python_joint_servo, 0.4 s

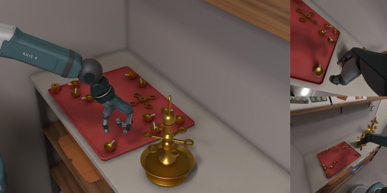R joints 27 4 113 37 -9, 478 -202 107, -21 0 -98, 92 -33 -20, 28, tips 15 17 124, 15 76 125, 6 44 75. Torso joints 491. Base. Camera -29 -1129 930, 46 70 -55, 83 -55 0
arm.servo_j([0.471, 0.070, 1.967, 0.653, -0.158])
arm.gripper.move(0.028)
arm.move_thumb(0.015, 0.017, 0.124)
arm.move_index(0.015, 0.076, 0.125)
arm.move_middle(0.006, 0.044, 0.075)
torso.move(0.491)
base.move(0.000, 0.000, 0.000)

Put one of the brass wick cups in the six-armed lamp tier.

arm.servo_j([0.407, 0.107, 2.048, 0.576, -0.253])
arm.move_thumb(0.016, 0.017, 0.124)
arm.move_index(0.015, 0.077, 0.125)
arm.move_middle(0.006, 0.043, 0.075)
